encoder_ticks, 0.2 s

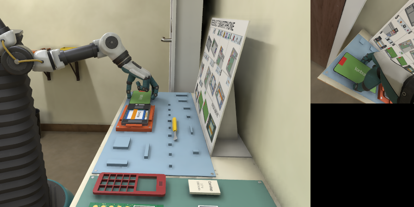R joints 19 3 83 -12 -67 25, 550 -292 837, 0 0 -100, 91 -41 0, 75, tips 15 1 125, 24 91 125, 6 92 125, -10 40 66, -22 39 59. Torso joints 398. Base. Camera 243 -1160 1132, 36 87 -34, 92 -39 0
2269,2081,2988,1908,1282,2334,75,15,1,125,24,91,125,6,92,125,-10,40,66,-22,39,59,398,0,0,2048

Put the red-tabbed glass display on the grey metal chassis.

2269,2081,2988,1908,1282,2334,69,14,1,124,24,85,125,6,86,125,-10,40,66,-21,39,59,398,0,0,2048
